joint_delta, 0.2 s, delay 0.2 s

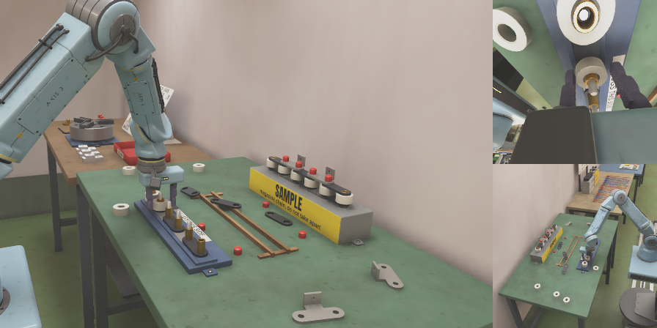R joints -1 37 34 115 -45 44 -44, 474 204 41, 1 1 -100, 100 -2 1, 48. Torso joints 531. Base. Camera 133 -800 454, 50 82 -28, 86 -50 5

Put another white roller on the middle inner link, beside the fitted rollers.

R520468529493518544450500 B500500500
